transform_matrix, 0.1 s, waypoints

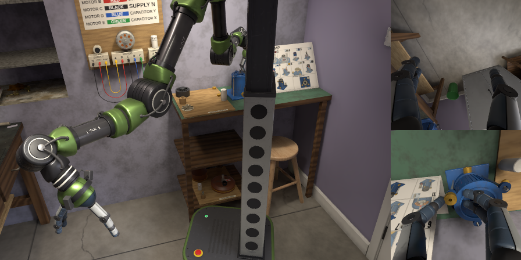R -53 -655 163, 0 -1 -100, 93 37 0, 34, tips 0 -29 147, 12 22 147, -12 22 147. L 297 722 210, 0 0 -100, -100 0 0, 126, tips 0 75 145, 12 -74 147, -12 -74 147. Base. Camera -111 1236 806, 19 -85 -49, -98 -19 -5
right matrix: -0.374 0.927 -0.001 -0.053 0.927 0.374 -0.007 -0.655 -0.007 -0.003 -1.000 0.163; gripper: 0.034; thumb: 0.000 -0.029 0.147; index: 0.012 0.022 0.147; middle: -0.012 0.022 0.147
left matrix: 0.001 -1.000 -0.001 0.297 -1.000 -0.001 0.000 0.722 0.000 0.001 -1.000 0.210; gripper: 0.126; thumb: 0.000 0.075 0.145; index: 0.012 -0.074 0.147; middle: -0.012 -0.074 0.147
base: 0.000 0.000 0.000

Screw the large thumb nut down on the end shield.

right matrix: -0.365 0.931 0.001 -0.059 0.931 0.365 0.001 -0.637 0.001 0.001 -1.000 0.162; gripper: 0.019; thumb: 0.000 -0.022 0.145
left matrix: 0.001 -1.000 -0.001 0.298 -1.000 -0.001 -0.001 0.724 0.001 0.001 -1.000 0.209
base: 0.000 0.000 0.001
